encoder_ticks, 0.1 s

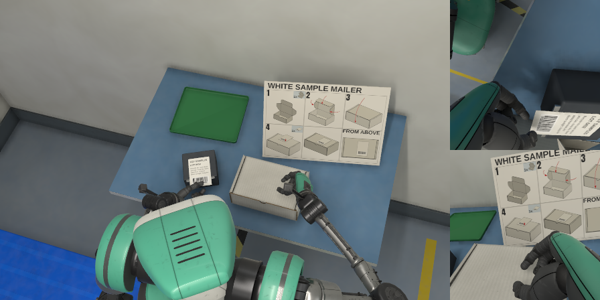R joints 23 59 -46 121 32 -36 85, 459 -100 131, 11 68 -72, 99 -16 0, 10, tips 15 29 124, 15 65 125, 7 43 74, -10 40 66, -21 39 60. L joints -22 12 4 128 38 -67 162, 405 175 77, 87 -45 -18, 26 13 96, 9, tips 15 -30 124, 15 -65 126, 7 -43 74, -10 -40 66, -21 -39 59. Torso joints 337. Base. Camera -325 -298 1716, 47 23 -85, 29 -95 -10
2308,2716,1530,3424,2413,1634,3017,10,15,29,124,15,65,125,7,43,74,-10,40,66,-21,39,60,1799,2180,2090,3502,2479,1284,3895,9,15,-30,124,15,-65,126,7,-43,74,-10,-40,66,-21,-39,59,337,0,0,2048

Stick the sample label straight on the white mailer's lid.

2399,2720,1505,3360,2556,1657,2907,9,15,29,124,14,64,125,7,43,74,-10,40,65,-21,39,60,1833,2185,2094,3474,2489,1274,3893,9,15,-30,124,15,-65,125,7,-43,74,-10,-40,66,-21,-39,60,337,0,0,2048
